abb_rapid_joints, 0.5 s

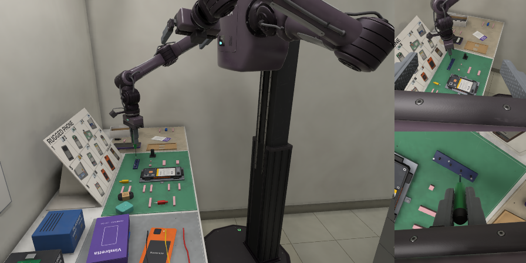R joints 55 35 -78 73 -72 -23 -82, 495 -205 120, 0 0 -100, 38 -92 0, 14. L joints -24 71 50 136 -63 43 -119, 353 173 557, 15 -88 -45, -99 -11 -13, 110. Torso joints 934. Base. Camera 565 939 562, -30 -89 -34, -95 32 0
T_ROB_R: MoveAbsJ [55.1,35.4,-78.3,72.6,-71.5,-23.5,-82.0], vmax, fine, tool0;
T_ROB_R: g_MoveTo 14.0;
T_ROB_L: MoveAbsJ [-23.5,70.9,49.6,135.8,-62.9,43.5,-119.4], vmax, fine, tool0;
T_ROB_L: g_MoveTo 110.0;
Set_torso [934.2];
Set_base [0.0,0.0,0.0];

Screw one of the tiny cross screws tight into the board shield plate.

T_ROB_R: MoveAbsJ [58.6,26.8,-85.6,77.6,-72.8,-24.9,-103.1], vmax, fine, tool0;
T_ROB_R: g_MoveTo 0.1;
Set_base [0.0,-0.1,0.0];
